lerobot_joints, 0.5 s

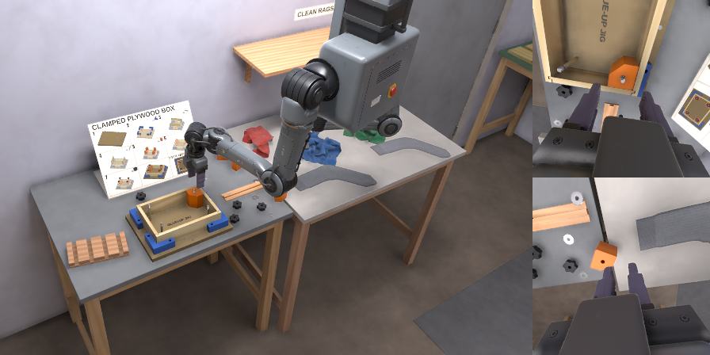R joints -10 13 -50 116 1 -100 63, 230 -18 167, 0 0 -100, -23 -97 0, 22. L joints -1 4 2 98 31 -98 43, 414 322 148, 0 0 -100, 97 -25 0, 59. Torso joints 686. Base. Camera -690 1317 1420, 47 -61 -64, -74 -66 8
{"right_j1.pos": -10.1, "right_j2.pos": 12.9, "right_j3.pos": -49.9, "right_j4.pos": 116.1, "right_j5.pos": 1.5, "right_j6.pos": -99.6, "right_j7.pos": 62.8, "right_grip.pos": 24, "left_j1.pos": -1.3, "left_j2.pos": 4.4, "left_j3.pos": 1.6, "left_j4.pos": 98.4, "left_j5.pos": 31.3, "left_j6.pos": -98.4, "left_j7.pos": 42.8, "left_grip.pos": 63, "t1.pos": 686.5, "forward.pos": 0.0, "left.pos": 0.0, "turn_left.pos": 0.0}

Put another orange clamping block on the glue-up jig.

{"right_j1.pos": -10.2, "right_j2.pos": 13.0, "right_j3.pos": -49.9, "right_j4.pos": 116.2, "right_j5.pos": 1.5, "right_j6.pos": -99.6, "right_j7.pos": 62.8, "right_grip.pos": 24, "left_j1.pos": -1.3, "left_j2.pos": 4.4, "left_j3.pos": 1.6, "left_j4.pos": 98.3, "left_j5.pos": 31.3, "left_j6.pos": -98.4, "left_j7.pos": 42.8, "left_grip.pos": 63, "t1.pos": 686.5, "forward.pos": -8.9, "left.pos": -45.9, "turn_left.pos": -5.7}
